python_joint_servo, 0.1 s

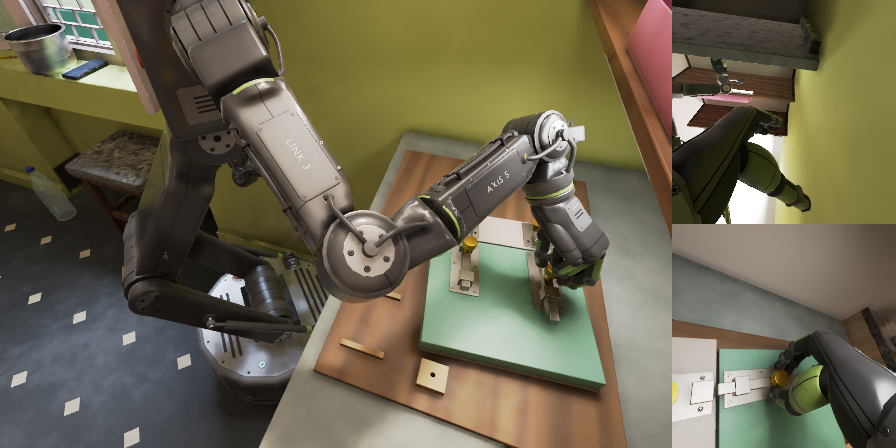R joints 16 60 -13 100 26 -96 83, 435 -524 882, 0 1 -100, 30 -95 -1, 22, tips 16 28 124, 24 65 126, 6 65 125, -10 43 56, -22 42 51. L joints -5 34 -79 71 -133 -101 25, 228 188 797, 62 28 73, -45 89 3, 96, tips 15 12 123, 21 -106 124, 4 -106 125, -13 -107 122, -28 -104 102. Torso joints 432. Base. Camera -3 -711 1344, 25 65 -72, 92 -38 -3
right.servo_j([0.286, 1.046, -0.232, 1.747, 0.447, -1.683, 1.443])
right.gripper.move(0.022)
right.move_thumb(0.016, 0.028, 0.124)
right.move_index(0.024, 0.065, 0.126)
right.move_middle(0.006, 0.065, 0.125)
right.move_ring(-0.010, 0.043, 0.056)
right.move_little(-0.022, 0.042, 0.051)
left.servo_j([-0.082, 0.587, -1.387, 1.236, -2.318, -1.757, 0.429])
left.gripper.move(0.096)
left.move_thumb(0.015, 0.012, 0.123)
left.move_index(0.021, -0.106, 0.124)
left.move_middle(0.004, -0.106, 0.125)
left.move_ring(-0.013, -0.107, 0.122)
left.move_little(-0.028, -0.104, 0.102)
torso.move(0.432)
base.move(0.000, 0.000, 0.000)

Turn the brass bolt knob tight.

right.servo_j([0.046, 1.215, -0.107, 1.801, 0.646, -1.304, 1.141])
right.gripper.move(0.033)
right.move_thumb(0.015, 0.022, 0.124)
right.move_index(0.024, 0.072, 0.126)
right.move_middle(0.006, 0.071, 0.125)
right.move_ring(-0.010, 0.042, 0.057)
right.move_little(-0.021, 0.040, 0.053)
